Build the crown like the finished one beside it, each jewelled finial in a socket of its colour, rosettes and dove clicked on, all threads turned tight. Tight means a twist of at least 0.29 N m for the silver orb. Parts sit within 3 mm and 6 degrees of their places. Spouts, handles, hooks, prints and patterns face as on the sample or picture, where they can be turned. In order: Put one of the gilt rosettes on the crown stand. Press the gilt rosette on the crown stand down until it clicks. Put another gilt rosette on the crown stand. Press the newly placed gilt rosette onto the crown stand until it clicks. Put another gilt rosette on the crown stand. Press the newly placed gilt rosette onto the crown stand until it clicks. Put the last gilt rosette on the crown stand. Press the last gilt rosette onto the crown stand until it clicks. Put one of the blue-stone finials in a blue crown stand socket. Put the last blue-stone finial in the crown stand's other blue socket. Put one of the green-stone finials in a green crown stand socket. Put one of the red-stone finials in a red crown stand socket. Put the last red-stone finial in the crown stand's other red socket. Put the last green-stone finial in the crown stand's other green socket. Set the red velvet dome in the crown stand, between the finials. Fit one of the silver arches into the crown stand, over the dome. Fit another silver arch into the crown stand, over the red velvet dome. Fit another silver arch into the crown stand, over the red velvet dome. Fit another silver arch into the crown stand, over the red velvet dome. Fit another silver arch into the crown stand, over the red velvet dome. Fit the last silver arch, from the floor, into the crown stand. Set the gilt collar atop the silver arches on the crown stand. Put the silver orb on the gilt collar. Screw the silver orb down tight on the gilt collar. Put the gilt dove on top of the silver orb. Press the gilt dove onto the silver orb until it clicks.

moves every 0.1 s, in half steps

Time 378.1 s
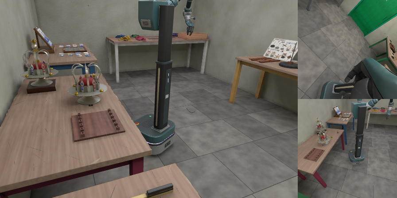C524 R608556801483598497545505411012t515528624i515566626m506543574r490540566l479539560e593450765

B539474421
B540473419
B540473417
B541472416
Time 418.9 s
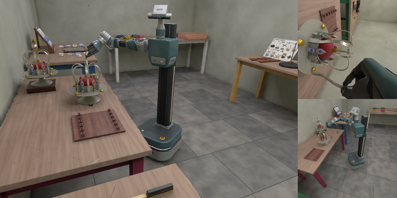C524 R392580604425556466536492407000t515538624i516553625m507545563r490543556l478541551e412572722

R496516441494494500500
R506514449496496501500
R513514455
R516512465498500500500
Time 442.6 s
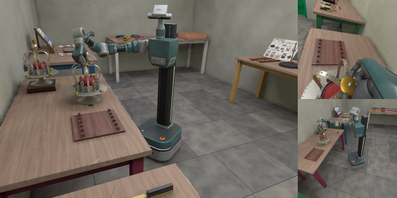C524 R402586565531595500488504401023t516521606i517572607m506545563r490543556l478542551e408578659

R504502501t501500500i500499500r500499500
R504500501t501499500i500501500
Rt500498500i500501500
R504492501t498497500i500502500
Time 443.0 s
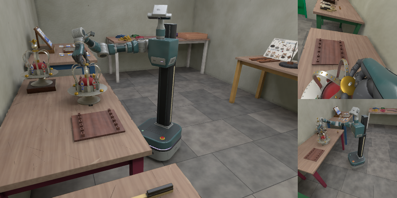C524 R402586565531595501488504401025t517520606i517574607m506545563r490542556l478542551e408578659

R504482501t499497500i500503500
R502470501t499496501i499505501m500499504r500500503l500499503
R502462501t500497501i499503501m500500506r500499504
R502464501m500500506r500497505l501498506
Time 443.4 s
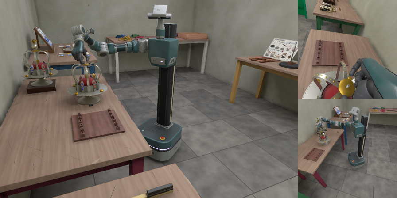C524 R402581565531595501488505401031t515515607i516579608m506544566r490542559l478541553e409575658

R502474500m500500506r500499505l500499503
R502486500m500499505r500500504l500500503
Rm500499504r500501503l500500502
Rr500500502
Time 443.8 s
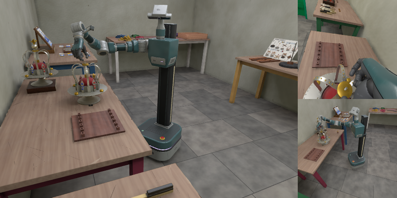C524 R402577565531595501488505401031t515515607i516579608m506544574r490541564l478540558e409573657

Rr500500502l501500501
Rl501500501
Rr500500501
Rt501500501i500501502m500500501
Rt502496508i501507510m499501512
Rt502487515i502517516m498514535
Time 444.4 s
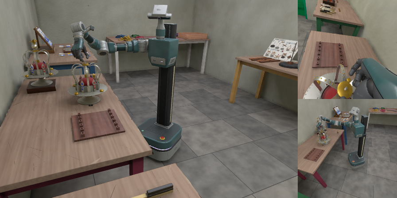C524 R402578565531595501488505401036t517512613i516584616m506543582r490540566l479540559e409573657

Rt498479514i505522512m499537546
Rt499479507i506515506m501557536l500499501
Ri506506501m502547516
Rt500494499i504503500m501528502
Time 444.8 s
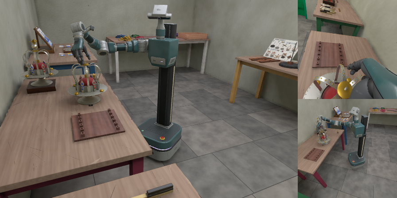C524 R402578565531595501488505401096t516489623i523603625m506600626r490540566l479539560e409573657

hold
Rt499499500
hold
Rm500501500
Re496484507
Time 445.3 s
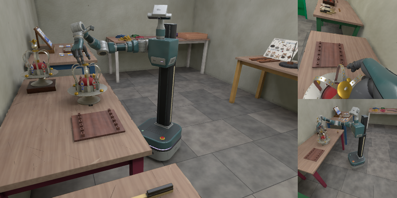C524 R402578565531595501488505401096t515488623i524605624m506606625r490540566l479539560e409573657

Re492472517
R502498501500500500500
hold
hold
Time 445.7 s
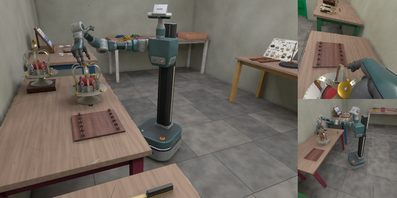C524 R402578565531595501489505401096t515488623i524605624m506606625r490540566l479539560e408570659

hold
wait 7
R502496501
R502486501e500488500
R504470501e500472500
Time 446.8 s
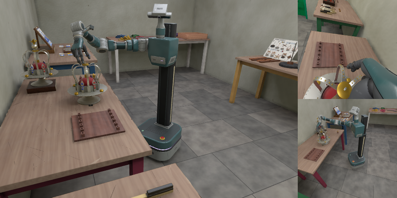C524 R402577565531595501489505401096t515488623i524605624m506606625r490540566l479539560e408569659

R504456501e499462496
R504446501e501454496
R502448501e501452496
R502452501e501456496
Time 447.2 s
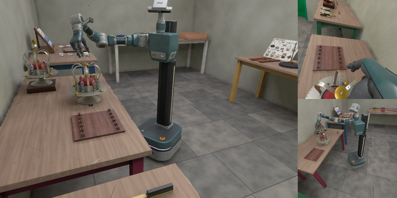C524 R402565565531595501489505401096t515488623i524605624m506606625r490540566l479539560e408559658

R502460501e500460500
R504458501e500458498
R504456501e500456500
R504454499e501456498
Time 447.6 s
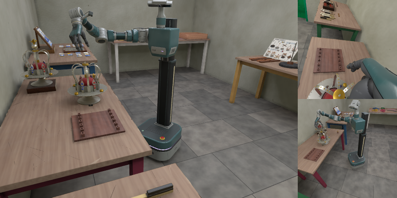C524 R402555565531595501489505401096t515488623i524605624m506606625r490540566l479539560e408550659

R502456501e500458498
R504464501e500464500
R504478501e499474502
hold
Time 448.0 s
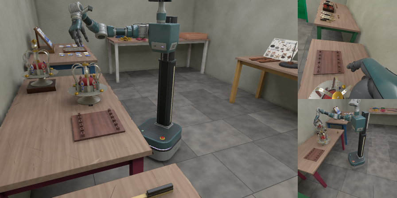C524 R402549565531595501489505401096t515488623i524605624m506606625r490540566l479539560e408542659

R502498501
hold
hold
hold
B500499500
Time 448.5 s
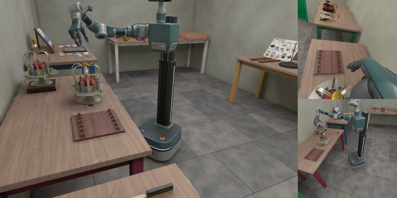C524 R402549565531595501489505401096t515488623i524605624m506606625r490540566l479539560e408541659

B503493500
B507484500
B511473500
B515465500
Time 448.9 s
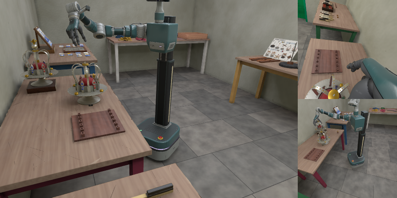C524 R396549566531595501489505401096t515488623i524605624m506606625r490540566l479539560e402541660

B518458500
B519455500
B519454500
B518456500
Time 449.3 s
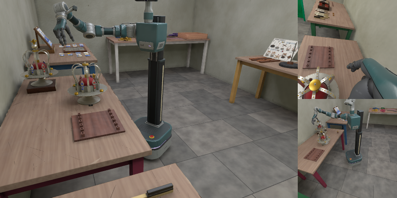C524 R375549570531595501489505401096t515488623i524605624m506606625r490540566l479539560e381541664

B517460500
B514466500
B511474499
B507483500
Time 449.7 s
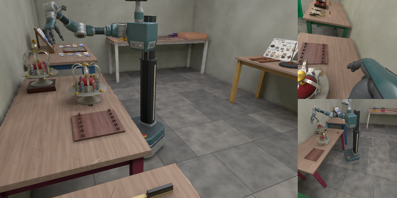C524 R358549573531595501489505401096t515488623i524605624m506606625r490540566l479539560e364541667

hold
hold
hold
hold
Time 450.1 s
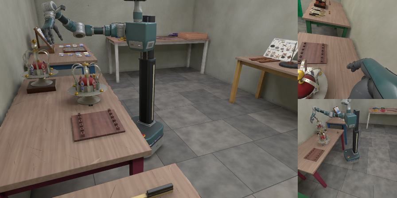C524 R358549573531595501489505401096t515488623i524605624m506606625r490540566l479539560e363541667

hold
hold
hold
hold
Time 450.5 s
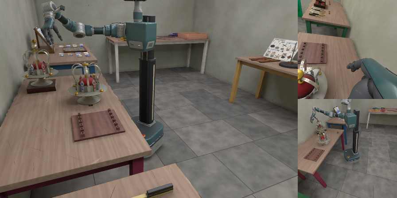C524 R357549573531595501489505401096t515488623i524605624m506606625r490540566l479539560e363541667

R485494522500504502500t500502501i500498501m500497500
R462492547501508504500t500507501i500492501m500492500
R445488568500514506500t500512501i500489501m500488500
R437486576500518506500t500513501i500488500m500488500
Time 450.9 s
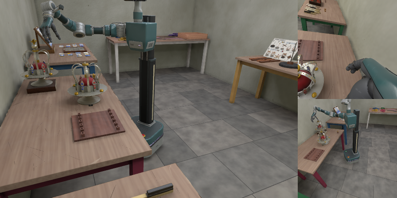C524 R349548582529596499482505402089t515494624i524597626m506599625r490540566l479539560e361541674

R430484584500522508500i500490499m500488500
R427486587502524510500i500489500m500488500
R427484587503524512500t500503498i500489500m500488500e496490565
R427484587503526512500t500508499i500494500m500495500e497486563
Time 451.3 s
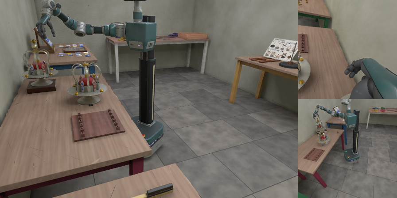C524 R334545598523597496468504405066t515504625i524585625m506585625r490540566l479539560e359540689

R425484589502526510500t500510500i500496500m500496500
R425486589504526509500t500502500i500498500
R425486587505526511500t500505500i499495500m500494500r500500498l500501498
R425488587505526511500t500503500i500499500m500499500r500499500l501500500
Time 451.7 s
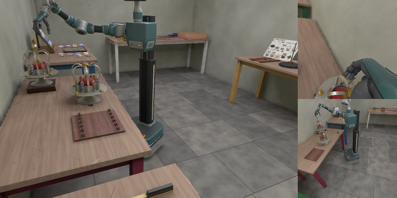C524 R314542619513599495447502415052t515511625i524578625m506578625r490540566l478539559e359538700

R425496587505526511500t500505500i500498500m500498500r500499500
R427508586505526511500t500501500i500502500m500502500r500500501l500500501
R433524579506524509500
R438542573506522509500
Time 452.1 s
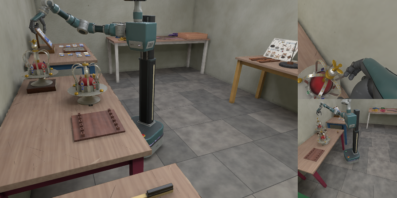C524 R297544638506600496432501427048t515515625i523578625m506578625r490540566l479539560e360539708

R446562563506518507500
R453578557503514505500
R461590549503510505500
R466598544501508504500e509516537
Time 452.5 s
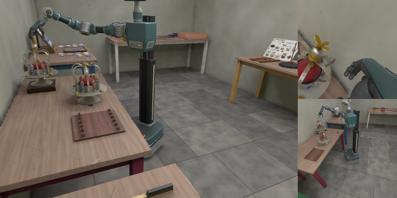C524 R285561650501600499424501435049t515515624i523579625m506579625r490540566l478539560e362543717

R473602534500506502500e509514529
R478604528e507512521
R486608520500502502500
R491610513
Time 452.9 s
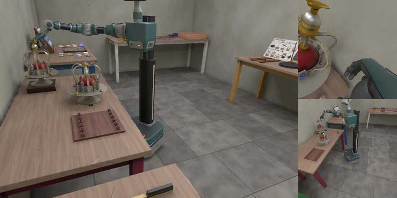C524 R280582656501600500422500438049t515515624i523579625m506579625r490540566l478539560e364545722

R496612509
R498614507
R498614507
R498612507
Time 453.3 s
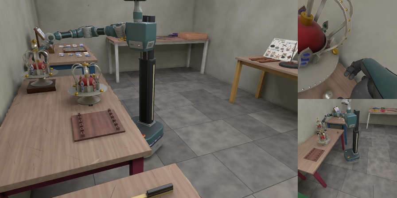C524 R278610658500600500422500438049t515515624i523579625m506579625r490540566l478539560e364551721

R498598507
R499580504
R501556504
R503536503
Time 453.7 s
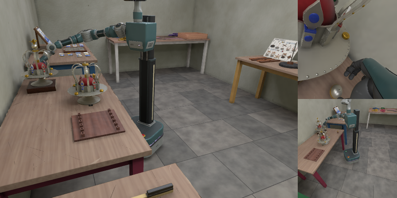C524 R277628659501600500422500438049t515515624i523579625m506579625r490540566l478539560e364558717

R502514501
hold
hold
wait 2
R504498501
